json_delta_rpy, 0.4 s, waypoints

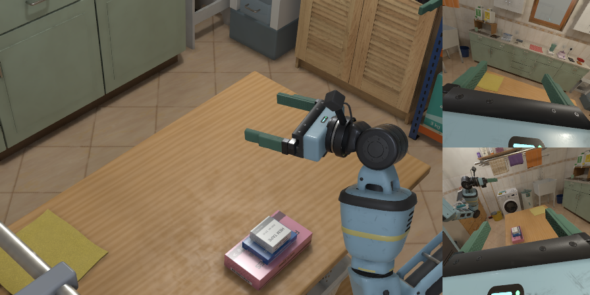R 484 -119 492, 12 99 -7, 99 -12 1, 110. L 397 488 533, 97 21 -14, 21 -98 0, 110. Camera -146 1222 1270, 49 -56 -67, -73 -68 3

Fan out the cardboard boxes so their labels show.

{"right": {"position": {"x": -0.3, "y": 0.0, "z": 1.2}, "rotation": {"roll": 0.0, "pitch": -0.1, "yaw": 0.0}}, "left": {"position": {"x": 17.3, "y": -38.9, "z": -157.2}, "rotation": {"roll": -1.7, "pitch": 10.6, "yaw": -4.9}}}
